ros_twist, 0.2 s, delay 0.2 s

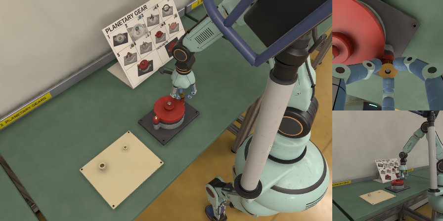R 346 165 98, 0 0 -100, 13 -99 0, 20, tips 0 -18 145, 17 8 145, -15 10 146. Base. Camera -216 601 969, 49 -31 -81, -54 -84 -1

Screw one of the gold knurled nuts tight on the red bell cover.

twist: {linear: {x: 0.000, y: 0.001, z: 0.009}, angular: {x: 0.00, y: 0.00, z: 0.00}}
gripper: {position: 0.028}
thumb: {thumb_x: 0.000, thumb_y: -0.041, thumb_z: 0.012}
index: {index_x: 0.049, index_y: 0.019, index_z: 0.017}
middle: {middle_x: -0.044, middle_y: 0.033, middle_z: 0.017}
cmd_vel: {linear: {x: 0.000, y: 0.000}, angular: {z: 0.00}}
